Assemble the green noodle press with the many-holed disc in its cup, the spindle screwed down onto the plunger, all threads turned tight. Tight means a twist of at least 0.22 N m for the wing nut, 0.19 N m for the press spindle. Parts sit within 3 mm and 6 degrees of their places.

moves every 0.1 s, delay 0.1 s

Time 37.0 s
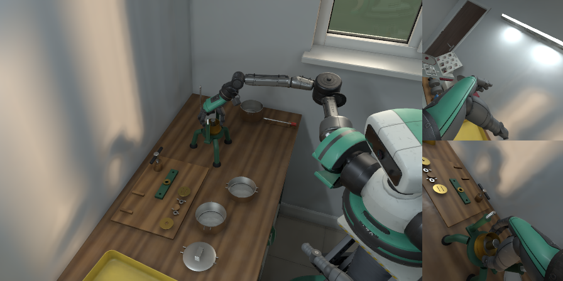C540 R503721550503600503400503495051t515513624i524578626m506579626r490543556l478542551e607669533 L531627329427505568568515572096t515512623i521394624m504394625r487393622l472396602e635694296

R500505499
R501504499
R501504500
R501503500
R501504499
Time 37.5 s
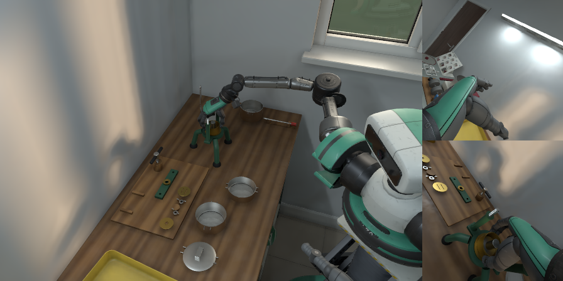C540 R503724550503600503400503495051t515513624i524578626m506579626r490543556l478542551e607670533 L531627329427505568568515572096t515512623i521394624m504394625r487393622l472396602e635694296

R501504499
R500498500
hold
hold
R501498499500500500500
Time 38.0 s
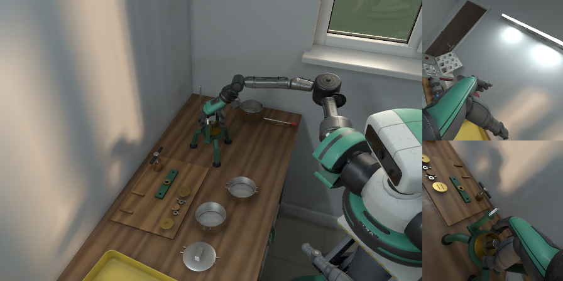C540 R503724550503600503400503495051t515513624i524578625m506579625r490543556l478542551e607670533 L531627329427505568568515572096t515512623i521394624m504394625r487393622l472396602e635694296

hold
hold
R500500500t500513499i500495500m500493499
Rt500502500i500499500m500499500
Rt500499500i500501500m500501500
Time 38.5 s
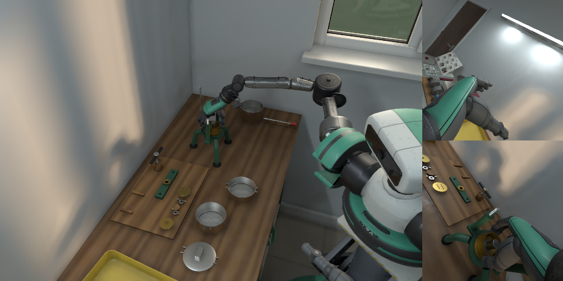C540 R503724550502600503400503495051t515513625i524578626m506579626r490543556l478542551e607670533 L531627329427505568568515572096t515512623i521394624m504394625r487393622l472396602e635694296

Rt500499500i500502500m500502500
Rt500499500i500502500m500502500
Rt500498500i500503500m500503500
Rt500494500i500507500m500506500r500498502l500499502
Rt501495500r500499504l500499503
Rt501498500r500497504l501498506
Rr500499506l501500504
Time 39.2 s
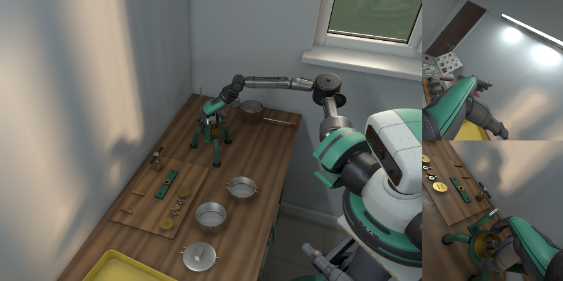C540 R503724550503600503400503495066t515506625i524586626m506586626r490542558l478541552e607670533 L531627329427505568568515572096t515512623i521394624m504394625r487393622l472396602e635694296

Rr500500504l500500502
Rr500500504l500500502
hold
Rr500500502
Rl501500501
Rr500500501l501500501
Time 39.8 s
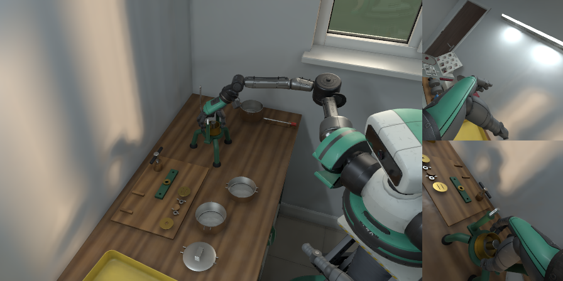C540 R503724550503600503400503495066t515506625i524587626m506587626r490540565l478540558e607670533 L531627329427505568568515572096t515512623i521394624m504394625r487393622l472396602e635694296

hold
Rl500499501
R500500500
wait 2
R500486500
R500469500
R500449500
R500437499
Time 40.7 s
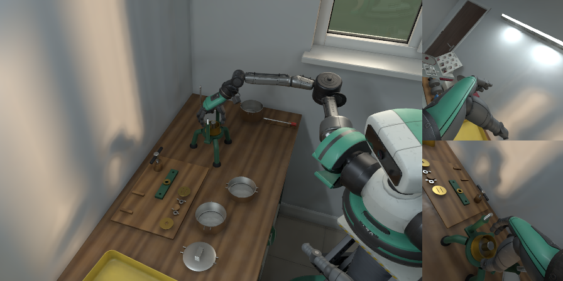C540 R503717550503600503400503495066t515506625i524587626m506587626r490540566l478539559e607669533 L531627329427505568568515572096t515512623i521394624m504394625r487393622l472396602e635694296

R497430495501502502500
R491434488502503504500
R478457472505503509500
R465484456506502513500
R459511449507503516500
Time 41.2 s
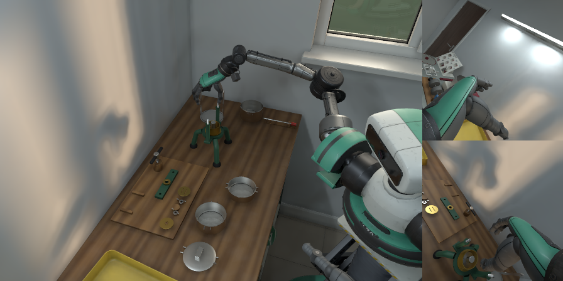C540 R497689543494600508400495498066t515506625i524587626m506587626r490540566l478539559e604662531 L532627329427505568568515572096t515512623i521394624m504394625r487393622l472396602e635694296

R459527449505504517500
R462539451501506515500
R464545453497507512500
R465549456494509505500
R465552459492510499500
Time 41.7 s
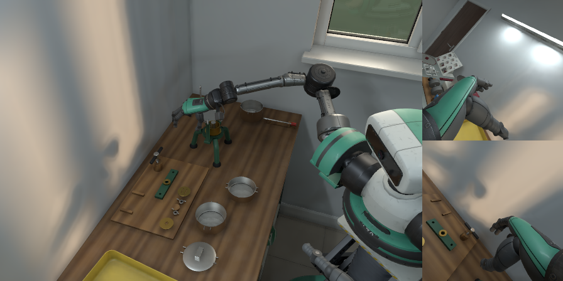C540 R477704519473595514404472508066t515506625i524587626m506587626r490540566l478539559e597658530 L532627329427505568568515572096t515512623i521394624m504394625r487393622l472396602e635694296

R465555462491511492500
R467557465491511487500
R471560469492510485500
R476560474494509486500
R484552482497507490500
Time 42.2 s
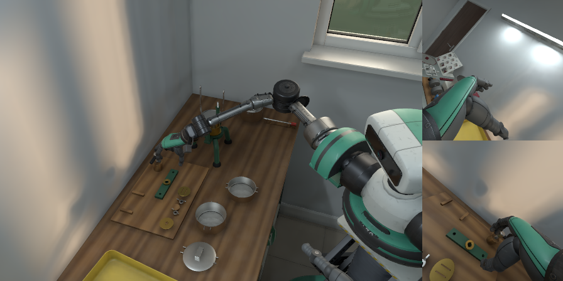C540 R462729503490599503404489526066t515506625i524587626m506587626r490540566l478539559e569673527 L531627329427505568568515572096t515512623i521394624m504394625r487393622l472396602e635694296

R491540490498505495500
R497522497500503498500
R500508499500501500500
hold
hold
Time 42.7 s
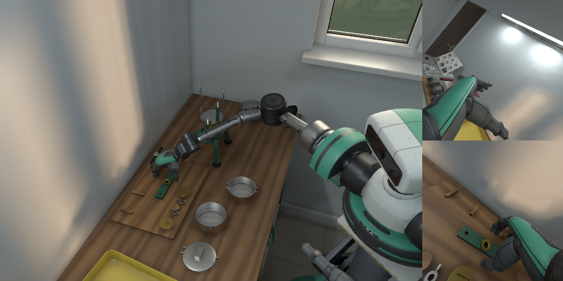C540 R458746498500600500406500534066t515506625i524587626m506587626r490540566l478539559e558684522 L532627329427505568568515572096t515512623i521394624m504394625r487393622l472396602e635694296

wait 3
R500500501t500505500i500496500m500494500
R500502500500501500500t500510500i500490500m500490500
R499505500t500507500i499497500m500496499
R499506500t500499500m500499500
R499506500500501500500t500502500i500497500m500497500
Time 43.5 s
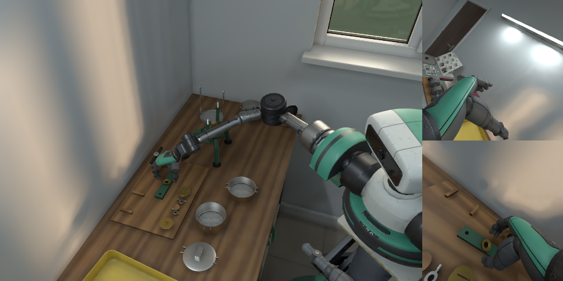C540 R458747498500600500406500534052t515514625i524580626m506580625r490540566l478539559e558684522 L532627329427505568568515572096t515512623i521394624m504394625r487393622l472396602e635694296

R500505500t500508499i500494499m500495499r500500499
R500506500t501521497i500489499m500490498r500500497l501501498
R500505500t500501500i500499500m500499500r500500501l501500500
R500506500m500502501r500500501l500500501
R500505500
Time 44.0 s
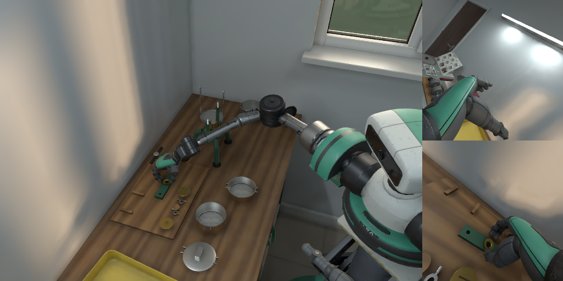C540 R457750498500600500406500535033t516526623i523574625m506573624r490540564l479539558e558685522 L531627329427505568568515572096t515512623i521394624m504394625r487393622l472396602e635694296

R500505500
R500505500
R500506500
R500506500
R500505500
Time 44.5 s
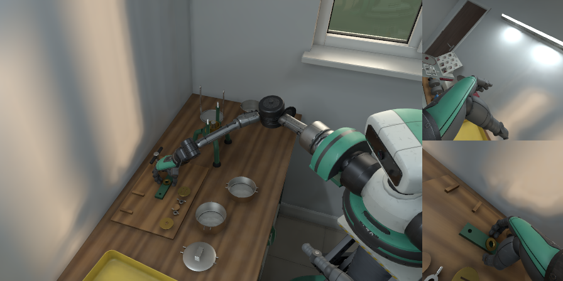C540 R457753498500600500406500535045t515517625i524577625m506577625r490540566l478539560e557686521 L531627329427505568568515572096t515512623i521394624m504394625r487393622l472396602e635694296

R500500500
hold
R500500500
hold
hold
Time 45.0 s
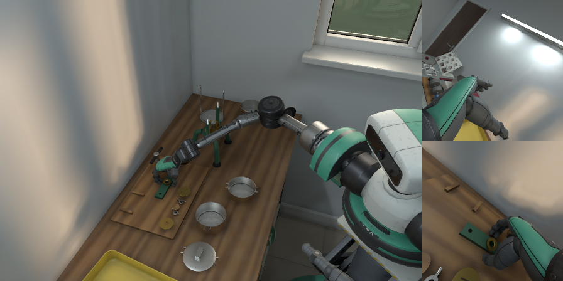C540 R457753498500600500406500535046t515516625i524577625m506577625r490540566l478539560e557686521 L531627329427505568568515572096t515512623i521394624m504394625r487393622l472396602e635694296

hold
Rt500503500i500498500m500498500
Rt500506500i500495500m500495500
Ri500495500
Rt500505500i500495500m500495500
Rt500505500i500495500m500495500
Rt500505500i500495500m500495500
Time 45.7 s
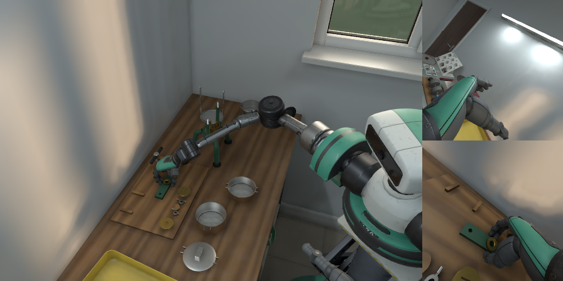C540 R457753498500600500406500535036t515521625i524572625m506572625r490540566l478539560e557686521 L532627329427505568568515572096t515512623i521394624m504394625r487393622l472396602e635694296

Rt500505500i500495500m500495500
Rt500501500i500497500m500501500
Rt500511497i500495498m500496498r500500499l501500499
Rt502523493i499490497m500490496r500500497l501500497
Rt503533488i498485495m499485494
Rt503531489r500500497l501500497
